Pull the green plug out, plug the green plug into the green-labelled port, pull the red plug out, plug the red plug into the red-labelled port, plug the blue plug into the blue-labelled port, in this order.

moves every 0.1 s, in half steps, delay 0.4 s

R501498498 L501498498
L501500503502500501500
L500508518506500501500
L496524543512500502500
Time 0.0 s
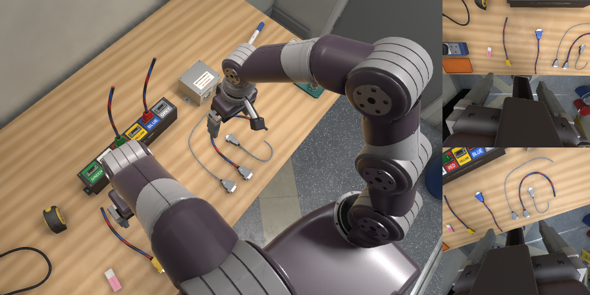C566 R523695351501600499576500565094e565594318 L477682294500600500576500565094e512586248

L491538572520500506500
L486552599528500508500
L483564618535498511500
L479572627539496516500
L476576627541492521500
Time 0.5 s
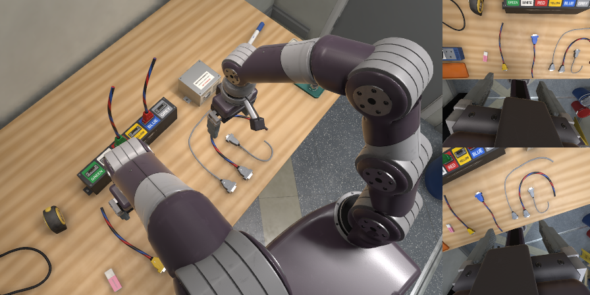C566 R523695351501600499576500565094e565594318 L476687303498600508576496564094e509588254

R504498497 L474580622542488527500
L472582605541486530500
Re501500503 L472578584538484536500e496588577
L471568559531484539500e505592568
Re498502504 L474560532527484539500e509590557
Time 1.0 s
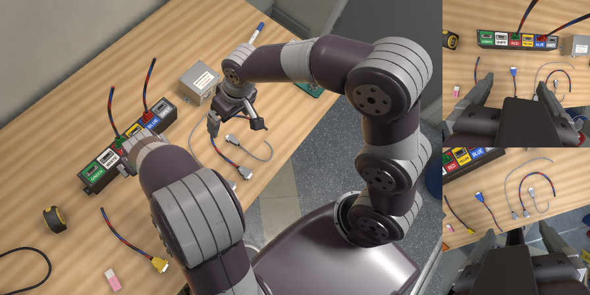C566 R523695351501600499576500565094e565594318 L469707336482590539574487566094e501602275

L477554513521484538500
L483542498515486535500
L488530489511490531500
L490518488508492524500
L494510490505494516500
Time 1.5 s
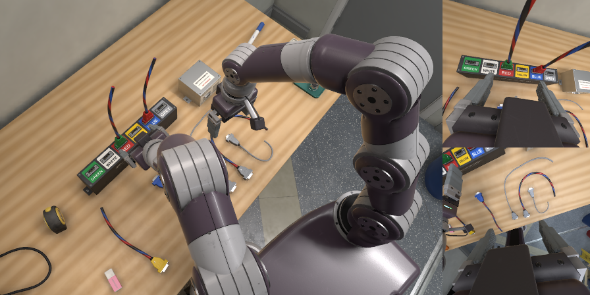C566 R524695351501600499576500565094e565594318 L461726351449567554568493573094e502625293

hold
hold
L501498498
hold
hold
